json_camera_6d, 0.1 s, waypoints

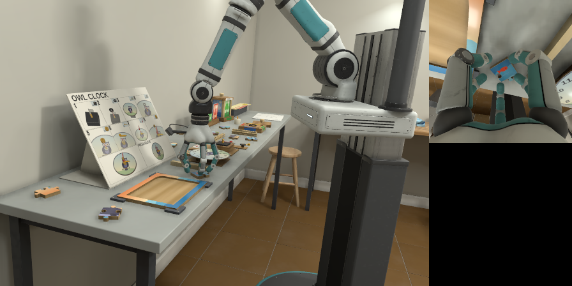R -58 81 1173, -6 97 23, 81 -9 58, 59, tips 0 -37 147, 36 -11 146, 22 30 147, -22 30 147, -36 -11 147. Base. Camera 388, 6 -97 -23
{"arm": {"position": [-0.058, 0.081, 1.173], "rotation": [-0.587, -0.223, 0.778, 0.807, -0.087, 0.584], "gripper": 0.059, "thumb": [0.000, -0.037, 0.147], "index": [0.036, -0.011, 0.146], "middle": [0.022, 0.030, 0.147], "ring": [-0.022, 0.030, 0.147], "little": [-0.036, -0.011, 0.147]}, "base": [0.000, 0.000, 0.000]}

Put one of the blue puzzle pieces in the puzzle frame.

{"arm": {"position": [-0.049, 0.064, 1.175], "rotation": [-0.589, -0.225, 0.776, 0.805, -0.089, 0.586], "gripper": 0.059, "thumb": [0.000, -0.038, 0.146], "index": [0.035, -0.012, 0.146], "middle": [0.021, 0.030, 0.147], "ring": [-0.021, 0.030, 0.147], "little": [-0.036, -0.011, 0.147]}, "base": [0.000, 0.000, 0.000]}
